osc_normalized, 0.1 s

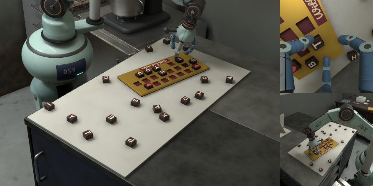R 360 407 984, -28 -3 -96, -58 80 14, 56, tips 0 -36 147, 31 18 147, -31 18 147. Base. Camera 1744 -713 1962, -69 46 -56, 54 84 3

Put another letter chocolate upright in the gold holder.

[-0.055, 0.080, 0.030, 0.039, -0.052, 0.164, 0.18, 0.000, 0.000, 0.000, 0.000, 0.000, 0.000, 0.000, 0.000, 0.000, 0.000, 0.000, 0.000]
